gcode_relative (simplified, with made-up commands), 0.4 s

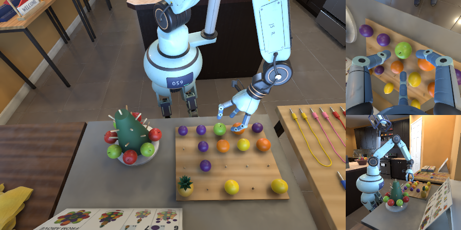R 389 112 860, -4 -40 -92, 41 83 -38, 63, tips 0 -39 147, 35 19 146, -35 20 146. Base. Camera 721 -166 1426, -60 10 -80, 25 97 -7

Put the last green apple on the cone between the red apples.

G91 G1 X-1.6 Y-8.2 Z-19.0 A0.0 B0.0 C0.0 S63.3
